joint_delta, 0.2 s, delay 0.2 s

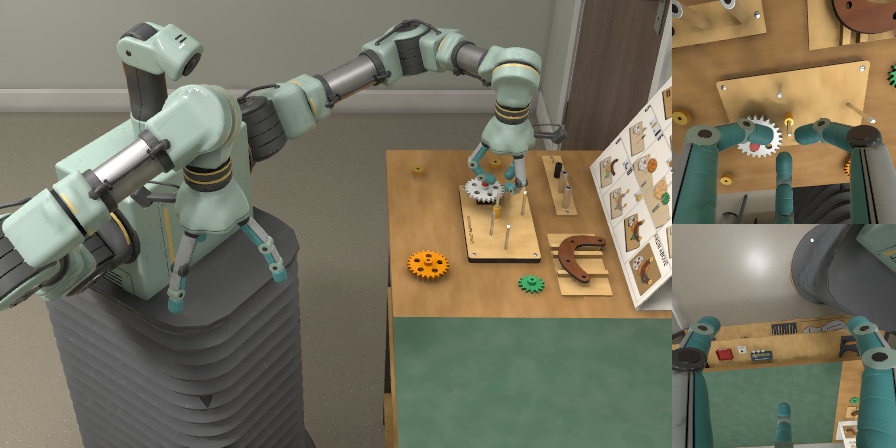R joints 141 40 -92 104 -96 139 109, 333 -189 311, 0 0 -100, 0 100 0, 142, tips 0 -82 147, 71 41 147, -71 41 147. L joints 115 75 -101 98 -128 129 -56, 416 487 83, 0 0 -100, 85 -53 0, 26, tips 0 21 133, 18 -10 132, -18 -10 133. Torso joints 244. Base. Camera 1038 -872 1163, -47 63 -63, 81 59 -1

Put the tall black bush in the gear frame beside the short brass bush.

L499496490351457510524500t500500500i500500500m500500500 B500500500
